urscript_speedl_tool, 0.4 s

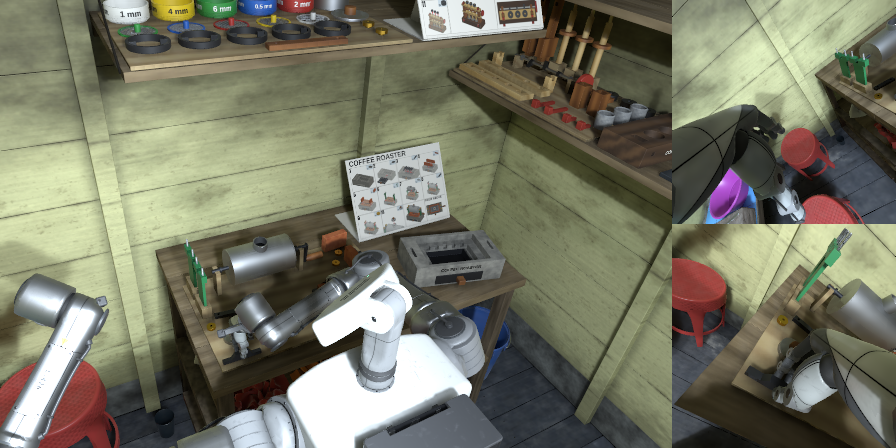R -182 1166 1022, 6 99 -13, -42 14 90, 9, tips 16 38 134, 26 62 136, 7 63 135, -11 43 71. L -493 881 788, 0 100 0, 48 0 -88, 104, tips 9 10 133, 25 -112 135, 7 -113 135, -11 -113 131. Base. Camera 1202, 4 58 82, 100 -7 0

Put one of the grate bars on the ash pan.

speedl(in_tool([-0.046, -0.001, -0.084, 0.00, 0.01, 0.11]), a=5) # right
rq_move(255) # right
set_thumb([0.000, 0.004, -0.002]) # right
set_index([0.000, -0.004, -0.002]) # right
set_middle([0.000, -0.004, -0.002]) # right
set_ring([0.000, 0.000, -0.006]) # right
speedl(in_tool([-0.001, 0.000, 0.000, 0.00, 0.00, 0.00]), a=5) # left
rq_move(0) # left
set_thumb([0.000, 0.000, 0.000]) # left
set_index([0.000, 0.000, 0.000]) # left
set_middle([0.000, 0.000, 0.000]) # left
set_ring([0.000, 0.000, 0.000]) # left
set_base([0.000, 0.000, 0.000])
